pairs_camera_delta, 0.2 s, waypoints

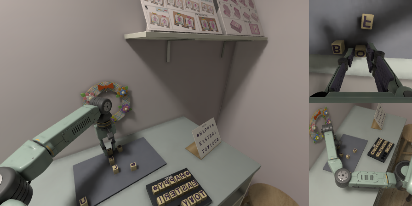R -232 233 666, 0 91 41, -81 25 -54, 31. Base. Camera 532, 0 -91 -41

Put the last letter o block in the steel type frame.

position x=+0 y=+0 z=+0 rotation rx=+0.0 ry=+0.5 rz=+0.2 grip=-31 | base forward=+0 left=+0 turn_left=+0.0
